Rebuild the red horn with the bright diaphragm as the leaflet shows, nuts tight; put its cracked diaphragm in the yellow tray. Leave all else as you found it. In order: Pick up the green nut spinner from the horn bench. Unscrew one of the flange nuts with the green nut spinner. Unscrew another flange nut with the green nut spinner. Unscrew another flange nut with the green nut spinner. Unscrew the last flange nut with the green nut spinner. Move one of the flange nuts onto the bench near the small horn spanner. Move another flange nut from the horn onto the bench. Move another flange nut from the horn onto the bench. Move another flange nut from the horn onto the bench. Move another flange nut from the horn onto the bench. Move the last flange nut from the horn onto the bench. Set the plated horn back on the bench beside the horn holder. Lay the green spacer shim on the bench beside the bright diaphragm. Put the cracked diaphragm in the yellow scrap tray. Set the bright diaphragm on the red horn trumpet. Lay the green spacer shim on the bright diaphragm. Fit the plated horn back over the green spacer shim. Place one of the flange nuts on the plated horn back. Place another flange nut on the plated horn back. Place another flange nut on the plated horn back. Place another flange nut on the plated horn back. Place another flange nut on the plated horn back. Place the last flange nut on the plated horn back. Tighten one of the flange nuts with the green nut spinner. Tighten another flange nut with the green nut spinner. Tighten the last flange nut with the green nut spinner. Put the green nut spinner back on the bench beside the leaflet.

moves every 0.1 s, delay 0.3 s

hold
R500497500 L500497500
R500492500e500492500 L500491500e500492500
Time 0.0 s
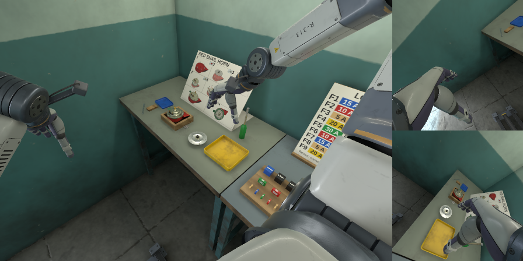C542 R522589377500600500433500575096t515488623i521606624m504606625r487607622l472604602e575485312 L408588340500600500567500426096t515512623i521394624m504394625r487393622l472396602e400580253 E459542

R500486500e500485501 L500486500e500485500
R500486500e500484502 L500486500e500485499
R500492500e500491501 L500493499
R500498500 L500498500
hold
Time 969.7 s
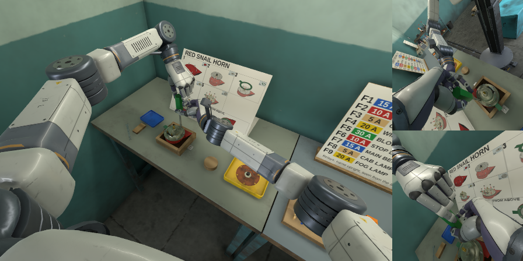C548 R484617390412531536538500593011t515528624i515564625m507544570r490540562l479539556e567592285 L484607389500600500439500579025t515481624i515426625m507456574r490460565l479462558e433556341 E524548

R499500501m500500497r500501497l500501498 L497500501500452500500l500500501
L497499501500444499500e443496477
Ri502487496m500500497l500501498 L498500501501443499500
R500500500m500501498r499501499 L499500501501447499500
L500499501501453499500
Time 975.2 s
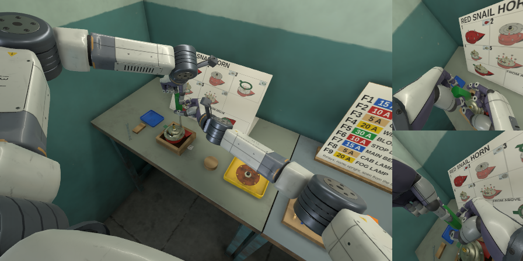C547 R484617390412531536538500593022t515520624i515573625m506543574r490540566l479539559e567592286 L483606391499600499537500407011t515472624i515436625m506455563r490458556l478458551e421535337 E524548

L501501500500546499500e477504486
R501500500 L501501501500541499500
L500500501499537499500
L500500501499535500500
L500500501500535500500e500516502
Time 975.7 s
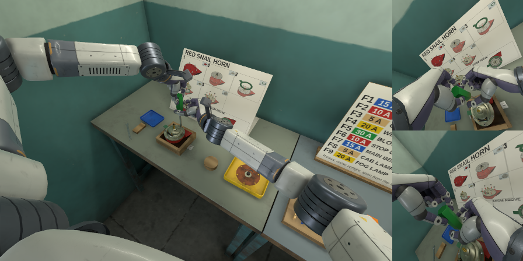C547 R484617390412531536537500593022t515520624i515573625m506543574r490540566l479539559e567592286 L484606390499600500449500414011t515472624i515436625m506455563r490458556l478459551e403538328 E524548

R500500500 L500500500501536499500e502523504
L500500500500538499500e507529507
L500500500500543500500
L500500499500549500500
R501500500 L501500499500554500500
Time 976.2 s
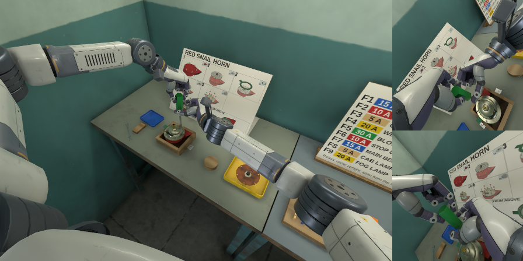C548 R484617390412531536538500593022t515520624i515573625m506543574r490540566l479539559e567592286 L484606390500600500408500460011t515472624i515436625m506455563r490458556l478459551e402544328 E524548

L501500499500556500500
L500500499500557500500
L500500499500554500500e559498518
L500500499500535501500
hold
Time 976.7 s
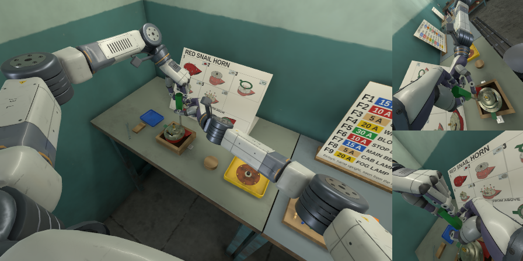C548 R484616390412531536538500593022t515520624i515573625m506543574r490540566l479539559e567591286 L484606390501600500412500548011t515472624i515436625m506455563r490458556l478459551e417552336 E524548

hold
hold
hold
hold
hold
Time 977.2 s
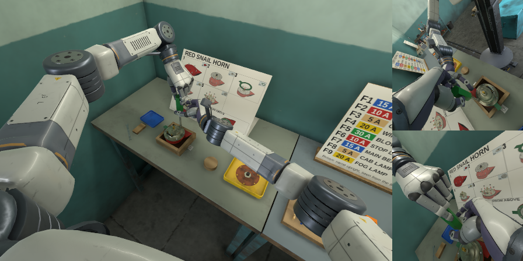C547 R484618390412531536537500593022t515520624i515573625m506543574r490540566l479539559e567592285 L484607390500600500439500579011t515472624i515436625m506455563r490458556l478459551e433553342 E524548

L501500500
hold
R500500500 L500500501
hold
L500500500500501500500
hold
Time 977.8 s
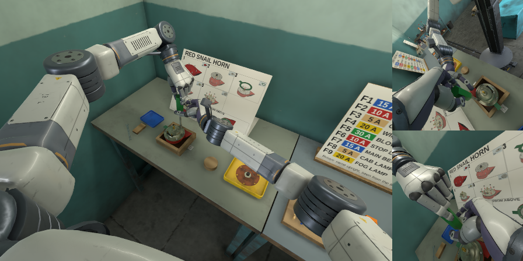C547 R484618390412531536538500593022t515520624i515573625m506543574r490540566l479539559e567592285 L484607390500600500438500579011t515472624i515436625m506455563r490458556l478459551e434553342 E524548

Rt500505500i500495500 Lt500494498i501507498
R500500501 Lt499500500i500501500
Rt500505500i500495500 Lt500502500i500498500
Rt500505500i500495500 Lt500504500i500496500
Rt500504500i500495500 L500500500500494500500t500508500i500491500m500500502r500501502l500501501
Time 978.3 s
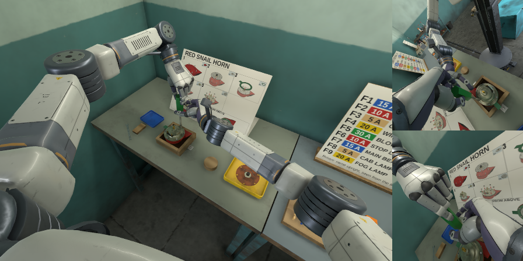C548 R484618390412531536538500593021t515521624i515572625m506543574r490540566l479539559e567592285 L484607390500600500439500579011t515472624i515435625m506455563r490458556l478459551e434553342 E524548

Rt500505500i500495500 L500500500500485500500m500500504r500501504l501503503
Rt500502499i500497499 L499500501500471500500t500504500i500495500m500500506l500502505
R499500500t501507498i501493498m500500498r500500498l500500499 L499500501500457500500i500499500m500500506r500501506l500501503e453498486
Rt501512496i502488496m500500497r500500497l501500497 L498500501501447500500m500500505l500500502
R499500500t501513496m500500497r500500497 L499500500501444499500m500501504r500500504l501500502
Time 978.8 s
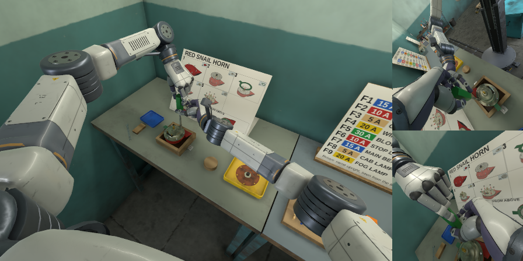C548 R484618390412531536537500593012t515528625i515566626m506543574r490540566l479539559e566592285 L484607390500600500432500573023t515479624i515427626m506455565r490459558l478460552e430553341 E524548

R499499500i501488497m500500497r500500497l501501497 L500498501501446498500m500501503r500500502e455488477
Rm500500497r500500497 L500499500500451499500m500500502r500500502l501500502
Rt501512497m500500497r500500497l500500498 L500499500500456499500m500500502l500500502e478483485
Rm500500497r500500497l500500498 L501501500501459499500m500500501
L501499501501461499500
